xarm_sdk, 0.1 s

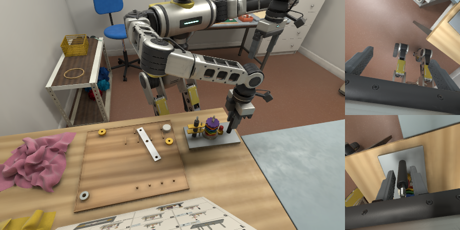R 486 -53 75, 0 0 -100, 92 -40 0, 30. L 363 178 256, 0 0 -100, 0 -100 0, 110. Base. Camera 741 -510 571, -59 40 -71, 54 84 2
right.set_servo_cartesian([485.9, -52.6, 75.4, 179.8, 0.1, 66.4])
right.set_gripper_position(233)
left.set_servo_cartesian([362.6, 177.6, 255.5, 179.9, 0.0, 0.1])
left.set_gripper_position(850)
base.move(0.0, 0.0, 0.0)

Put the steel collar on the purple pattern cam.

right.set_servo_cartesian([485.9, -52.6, 115.4, 179.8, 0.0, 66.4])
left.set_servo_cartesian([362.4, 177.7, 255.6, 179.9, 0.0, 0.1])
